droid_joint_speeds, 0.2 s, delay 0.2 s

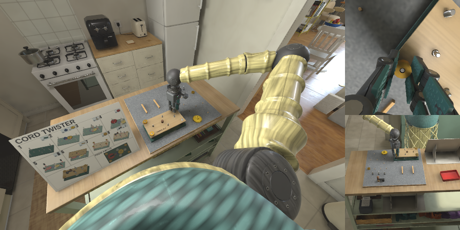R joints 116 74 51 124 -92 -74 -147, 572 -392 989, 0 0 -100, -27 96 0, 23. Torso joints 749. Base. Head -36 50. Camera 113 -46 1594, 52 -38 -76, -59 -81 0

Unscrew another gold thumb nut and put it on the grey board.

[0.00, 0.00, 0.00, 0.00, 0.00, 0.00, 0.01, 0.70, 0.000, 0.000, 0.000, 0.00, 0.00, 0.00]
